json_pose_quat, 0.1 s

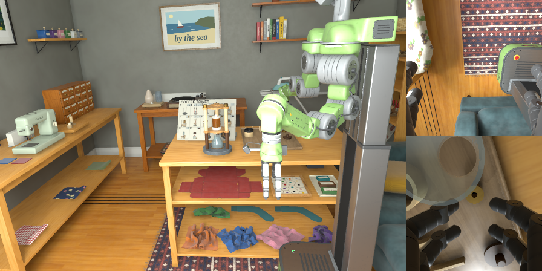R 146 -748 62, 0 1 -100, -96 29 0, 35, tips 18 -25 147, 18 26 147, -18 25 147, -18 -25 147. L 325 475 219, 1 0 -100, 0 -100 0, 126, tips 18 74 147, 18 -74 147, -18 -74 147, -18 74 147. Base. Camera 394 1386 685, 15 -94 -31, -99 -14 -5
{"right": {"position": [0.146, -0.748, 0.062], "rotation": [0.003, -0.596, 0.803, 0.001], "gripper": 0.035, "thumb": [0.018, -0.025, 0.147], "index": [0.018, 0.026, 0.147], "middle": [-0.018, 0.025, 0.147], "ring": [-0.018, -0.025, 0.147]}, "left": {"position": [0.325, 0.475, 0.219], "rotation": [0.002, -1.000, 0.000, -0.003], "gripper": 0.126, "thumb": [0.018, 0.074, 0.147], "index": [0.018, -0.074, 0.147], "middle": [-0.018, -0.074, 0.147], "ring": [-0.018, 0.074, 0.147]}, "base": [0.000, 0.000, 0.000]}

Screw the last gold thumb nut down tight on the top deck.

{"right": {"position": [0.145, -0.750, 0.057], "rotation": [0.001, -0.605, 0.796, 0.002]}}
